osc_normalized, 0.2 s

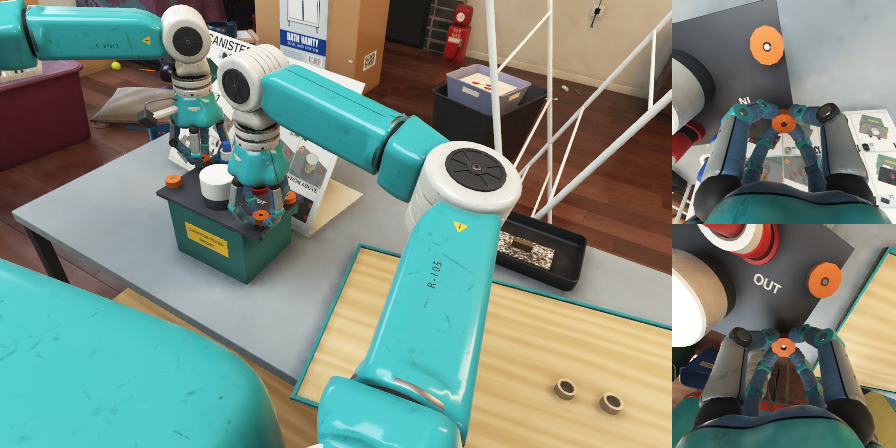R 456 -12 140, -1 1 -100, -46 -89 -1, 20, tips 0 -16 122, 16 0 122, 0 17 123, -17 0 122. L 557 157 139, 0 1 -100, -42 91 1, 19, tips 0 16 122, 17 0 122, 0 -17 122, -16 0 122. Base. Camera -12 -280 566, 74 23 -63, 35 -94 6

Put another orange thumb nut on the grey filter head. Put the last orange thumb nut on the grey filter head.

[0.001, -0.001, -0.016, 0.000, 0.000, 0.000, 0.92, 0.000, 0.000, 0.000, 0.000, 0.000, 0.000, 0.000, 0.000, 0.000, 0.000, 0.000, 0.000, -0.002, 0.005, -0.019, 0.000, 0.000, 0.000, 0.92, 0.000, 0.000, 0.000, 0.000, 0.000, 0.000, 0.000, 0.000, 0.000, 0.000, 0.000, 0.000, 0.000, 0.000, 0.000]
